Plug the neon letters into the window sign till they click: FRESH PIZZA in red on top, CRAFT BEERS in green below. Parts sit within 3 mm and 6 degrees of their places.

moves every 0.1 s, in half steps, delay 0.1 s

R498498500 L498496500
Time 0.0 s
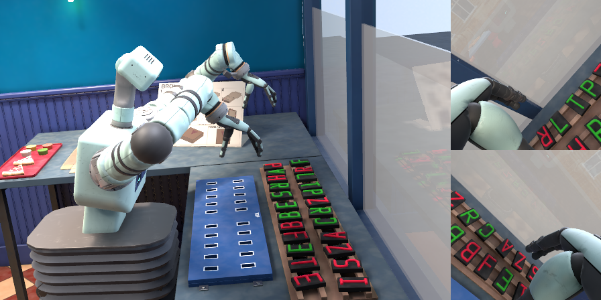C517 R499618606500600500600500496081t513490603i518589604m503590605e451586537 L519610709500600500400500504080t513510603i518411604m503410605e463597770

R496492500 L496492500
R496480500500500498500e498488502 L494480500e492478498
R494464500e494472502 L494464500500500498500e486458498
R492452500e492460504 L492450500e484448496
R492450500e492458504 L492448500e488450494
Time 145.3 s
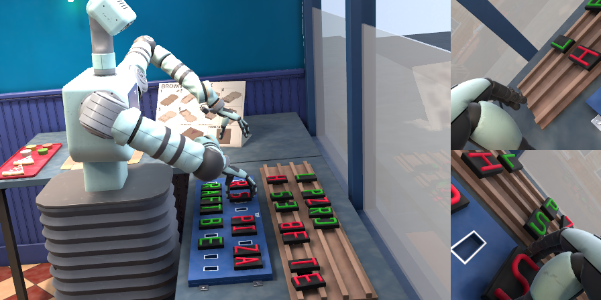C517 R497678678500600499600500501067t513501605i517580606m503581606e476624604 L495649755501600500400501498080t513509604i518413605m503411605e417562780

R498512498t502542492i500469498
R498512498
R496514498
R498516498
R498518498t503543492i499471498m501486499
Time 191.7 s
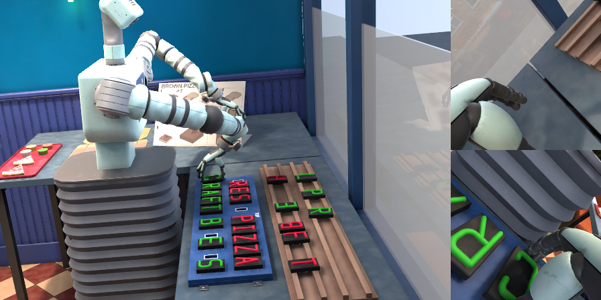C517 R473679726500600493400500498068t513501605i517581606m503581605e477609668 L494649803501600500400501498080t513509604i518413605m503411605e416563829

R498504498
R498502498
R500500500
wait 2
R498502498
hold
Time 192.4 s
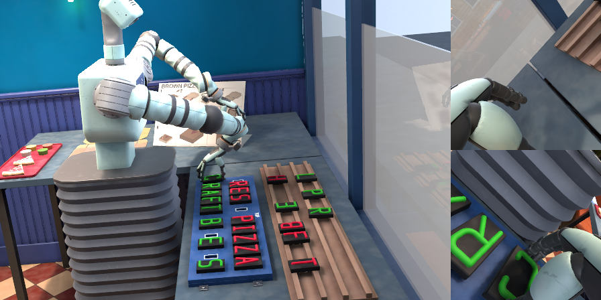C517 R474679726500600493400500498068t513501605i517581606m504581605e477609669 L494649803501600500400501498080t513509604i518413605m503411605e416563829

R498504498
R500502500
R502500500
R500500498
R498500496
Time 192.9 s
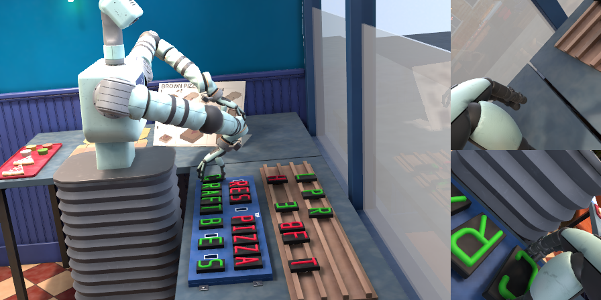C517 R474679726500600493400500498068t514501605i517581606m504582605e477609669 L494649803501600500400501498080t513509604i518413605m503411605e416563829

R498502496
R498504498
hold
R500502498
R502500500
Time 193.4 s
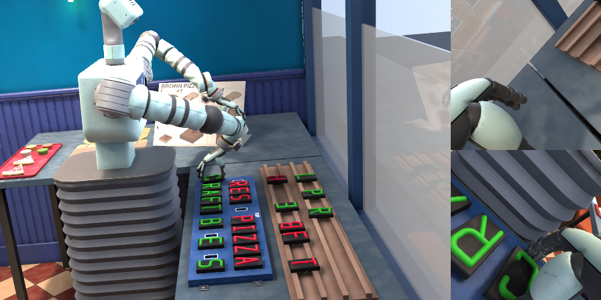C517 R474679726500600493400500498068t513501605i517581606m503581605e477609668 L494649803501600500400501498080t513509604i518413605m503411605e416562829

R504500500
R504498500
R502498498
R498500496
hold
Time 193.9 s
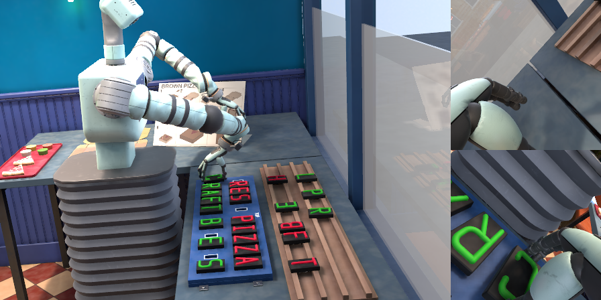C517 R475679726500600493400500498068t513501605i517581606m504581605e477609669 L494649803501600500400501498080t513509604i518413605m503411605e416563829

R496502498
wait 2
R498502496
R500500496
hold
R498498494
R498496492
hold
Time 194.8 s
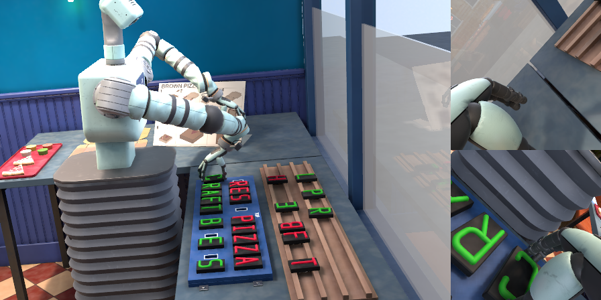C517 R475679726500600493400500498068t513501605i517581606m503581605e477609668 L494649803501600500400501498080t513509604i518413605m503411605e416562829

R498496496
R498496494
R498498494t501543492i501472500
R498502496
hold
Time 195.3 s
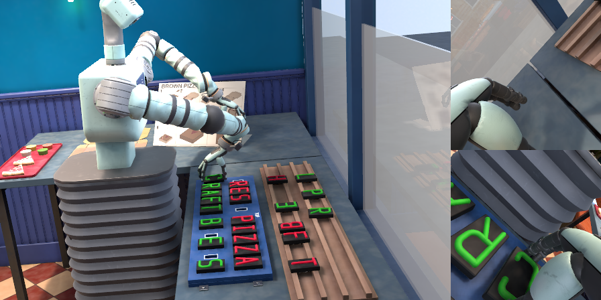C517 R475678725500600493400500499068t512501605i517581606m503582605e478609667 L494649803501600500400501498080t513509604i518413605m503411605e416562829

R498502496
hold
R498500496t506543492i499473500
R496498494
hold
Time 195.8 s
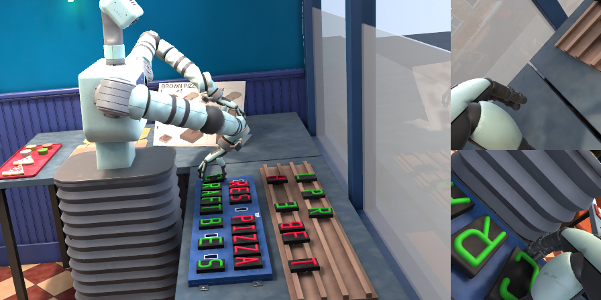C517 R475679725500600493400500499068t510501605i519581606m504582605e478609667 L494649803501600500400501498080t513509604i518413605m503411605e416562829

R494498494
R494496494
R496500494
R498502496t506543492
R498502498
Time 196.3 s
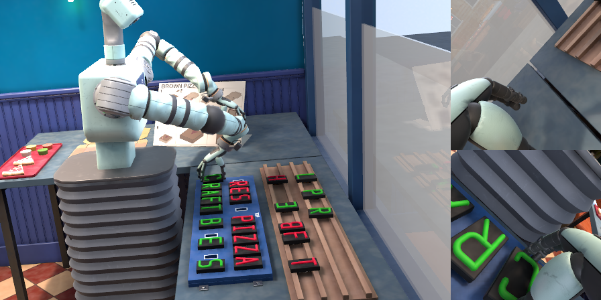C517 R474678725500600493400500499068t511501605i518581606m503582605e478609666 L494649803501600500400501498080t513509604i518413605m503411605e416562829

R500502496
R500504494
R498504496
R498504496
hold
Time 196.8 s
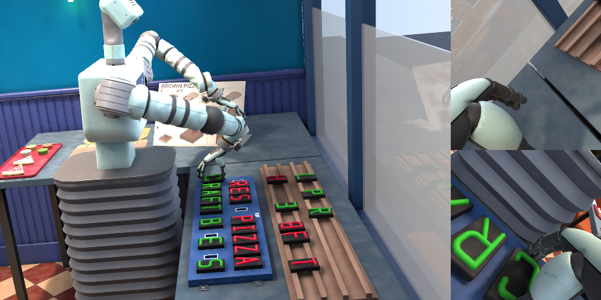C517 R474679725500600493400500499068t512501605i518581606m503582605e478609667 L494649803501600500400501498080t513509604i518413605m503411605e416562829

R500504496
hold
R498502496
hold
R498500492
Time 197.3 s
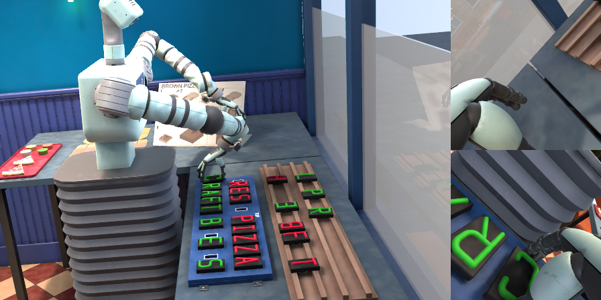C517 R474679725500600493400500499068t513501605i518581606m503582605e478609667 L494649803501600500400501498080t513509604i518413605m503411605e416563829

R496498492
hold
R494496496
R496498496
R498502498
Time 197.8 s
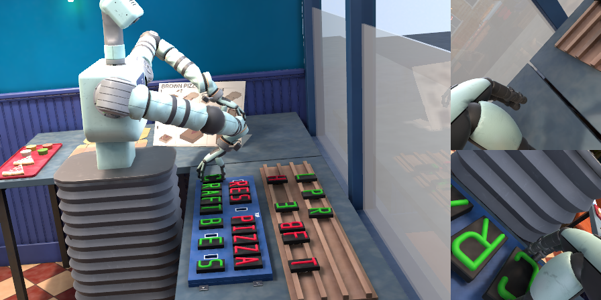C517 R474678725500600493400500499068t513501605i518581606m503582605e478609666 L494649803501600500400501498080t513509604i518413605m503411605e416562829

hold
R498504496
R498504496
R498500496
R496498496
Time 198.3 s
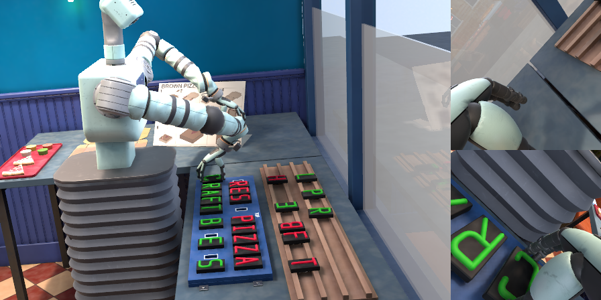C517 R473679725500600493400500499068t513501605i518581606m503582605e478609667 L494649803501600500400501498080t513509604i518413605m503411605e416562829

R496500496
hold
R498502498t505543492i498472500m500485500
R498504498
hold
